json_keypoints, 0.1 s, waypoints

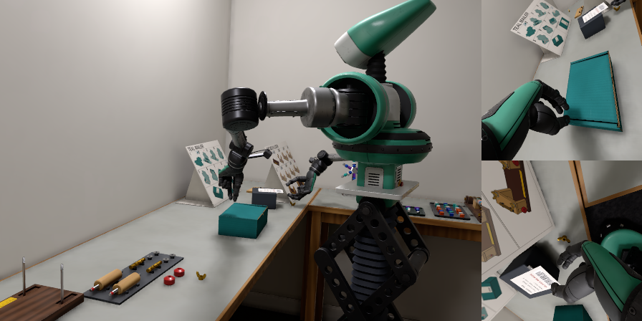R 489 -488 883, 68 68 -26, -19 -18 -96, 36, tips 15 21 124, 24 72 125, 6 72 125, -10 40 66, -21 40 59. L 461 57 943, 1 -3 -100, -75 67 -3, 8, tips 15 -36 124, 24 -58 126, 6 -59 126, -10 -40 66, -21 -39 60. Base. Camera -356 1412 1292, 50 -85 -14, -86 -51 5
{"right": {"points": [407.1, -569.6, 914.3, 494.4, -482.8, 909.5, 483.8, -493.0, 855.7], "thumb": [14.8, 21.3, 124.1], "index": [23.5, 72.1, 125.3], "middle": [6.1, 72.1, 125.3], "ring": [-9.6, 39.7, 65.6], "little": [-21.3, 39.5, 59.3]}, "left": {"points": [458.8, 59.7, 1063.3, 450.3, 65.8, 942.9, 471.0, 47.3, 943.7], "thumb": [14.9, -35.6, 124.3], "index": [23.5, -58.2, 125.8], "middle": [6.4, -58.5, 125.5], "ring": [-9.9, -40.2, 66.1], "little": [-21.3, -39.0, 60.0]}, "base": [0.0, 0.0, 0.000]}

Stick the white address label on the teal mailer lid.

{"right": {"points": [426.1, -557.2, 910.2, 513.0, -470.8, 903.0, 503.2, -480.4, 853.3], "thumb": [14.8, 24.3, 124.0], "index": [23.5, 69.1, 125.3], "middle": [6.1, 69.1, 125.3], "little": [-21.0, 39.6, 58.5]}, "left": {"points": [459.4, 59.7, 1062.7, 450.3, 66.0, 942.5, 470.9, 47.8, 943.1], "thumb": [14.7, -35.3, 124.5], "index": [23.7, -58.2, 126.0], "middle": [6.4, -58.8, 125.1], "ring": [-10.1, -40.2, 66.5], "little": [-20.8, -38.6, 59.4]}, "base": [0.0, 0.1, 0.001]}
